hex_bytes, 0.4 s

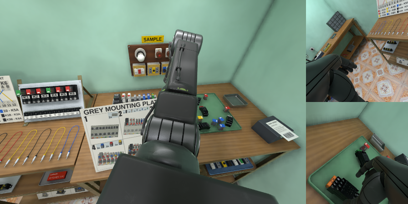R 194 545 627, -1 100 0, 98 1 19, 34, tips 13 7 104, 13 71 105, 6 36 62, -8 34 56, -18 32 50. L -506 245 -214, 0 100 0, 97 0 -26, 81, tips 13 10 103, 18 -89 104, 3 -90 105, -11 -90 102, -24 -88 86. Base. Head -75 43. Camera 1407, 0 68 73, 100 0 0

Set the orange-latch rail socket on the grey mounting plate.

7EE7EF848800800800A4280182A8007FA7D3800800800800800800800800800800800800800800800800000800800800800800800800800800800800800800800800800800800800800
